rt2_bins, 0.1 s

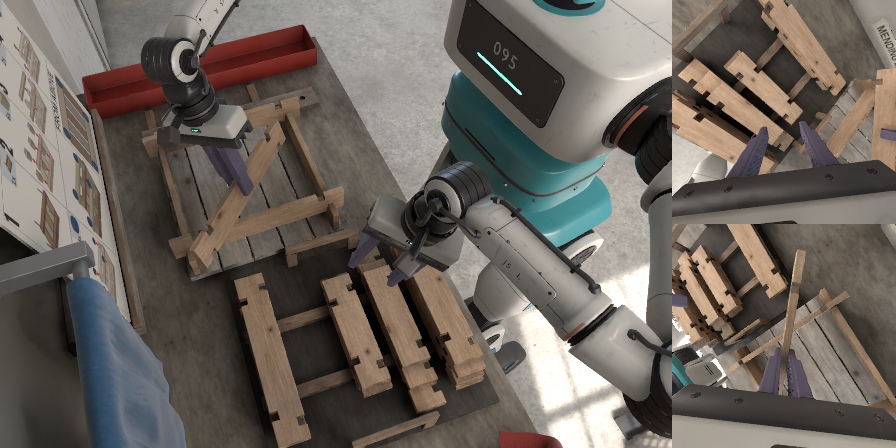R 518 -160 957, -17 22 -96, 61 -75 -27, 11. L 399 89 949, 21 -25 -94, 62 -71 33, 58. Base. Camera 658 411 1709, -27 -47 -84, -87 49 1

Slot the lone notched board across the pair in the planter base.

0 136 116 128 124 121 149 255 126 135 125 136 136 149 139 128 128 128
